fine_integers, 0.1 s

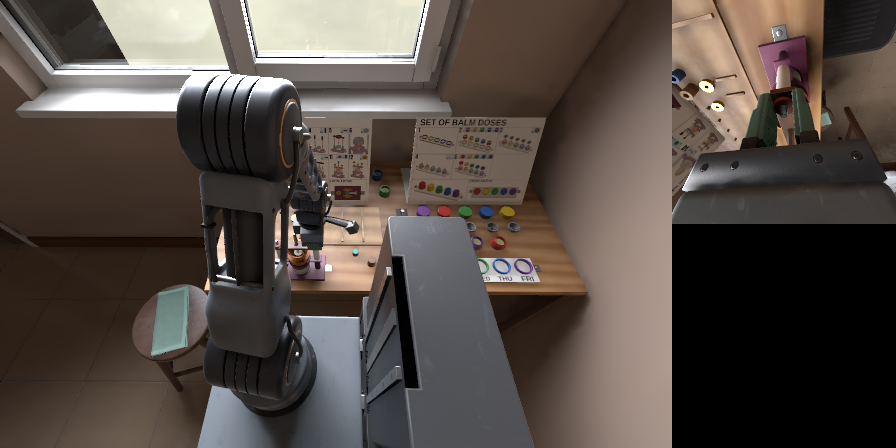R 7 -317 891, 0 0 -100, -1 100 0, 21. Base. Head -89 54. Camera -59 94 1547, 1 -58 -81, -100 -2 0
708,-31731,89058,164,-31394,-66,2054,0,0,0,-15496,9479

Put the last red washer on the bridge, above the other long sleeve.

704,-31733,88551,165,-31393,-60,1078,-1,-2,-1,-15492,9479
